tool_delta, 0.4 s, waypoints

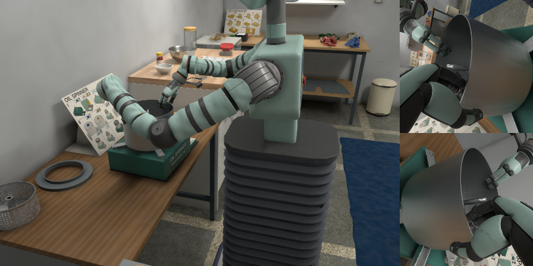R -149 528 1366, -28 93 24, -65 0 -76, 21, tips 12 23 104, 20 56 106, 5 56 105. L -284 527 1212, -29 93 25, -66 0 -75, 20, tips 13 -23 104, 20 -56 105, 5 -55 105. Base. Camera 1501, 0 43 90, 100 1 0

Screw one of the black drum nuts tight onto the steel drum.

R464488462500500501515t500492500i500508500m500508500 L483505446495505486501t500500500i501500500m500500500 B500500500
